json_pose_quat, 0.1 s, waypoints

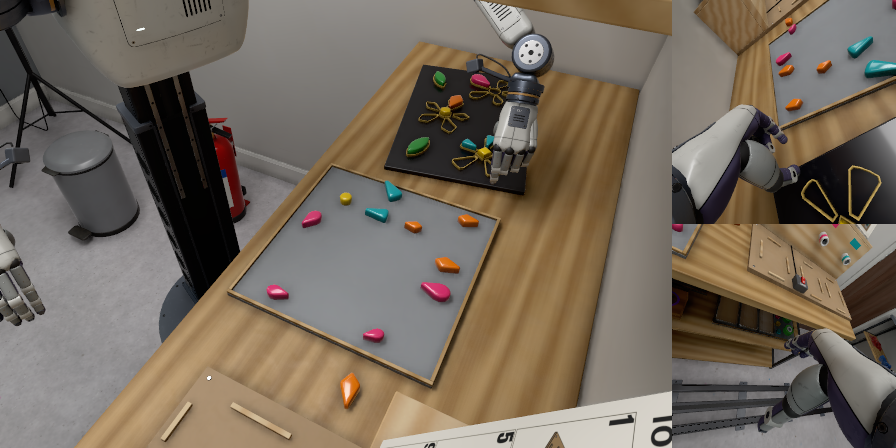R 190 -370 85, 0 0 -100, 100 0 0, 96, tips 15 -12 123, 21 106 124, 4 106 125, -13 107 122, -28 104 102. L 445 460 65, -3 -2 -100, -61 80 0, 21, tips 15 -22 124, 15 -72 126, 6 -43 74, -10 -41 66, -22 -39 59. Base. Camera 876 -247 724, -56 40 -73, 60 80 -2
{"right": {"position": [0.190, -0.370, 0.085], "rotation": [0.000, 0.707, 0.707, 0.000], "gripper": 0.096, "thumb": [0.015, -0.012, 0.123], "index": [0.021, 0.106, 0.124], "middle": [0.004, 0.106, 0.125], "ring": [-0.013, 0.107, 0.122], "little": [-0.028, 0.104, 0.102]}, "left": {"position": [0.445, 0.460, 0.065], "rotation": [0.018, 0.320, -0.947, 0.005], "gripper": 0.021, "thumb": [0.015, -0.022, 0.124], "index": [0.015, -0.072, 0.126], "middle": [0.006, -0.043, 0.074], "ring": [-0.010, -0.041, 0.066], "little": [-0.022, -0.039, 0.059]}, "base": [0.000, 0.000, 0.000]}

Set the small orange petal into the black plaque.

{"left": {"position": [0.454, 0.442, 0.063], "rotation": [0.014, 0.310, -0.951, 0.006], "thumb": [0.015, -0.021, 0.124], "little": [-0.021, -0.039, 0.059]}}
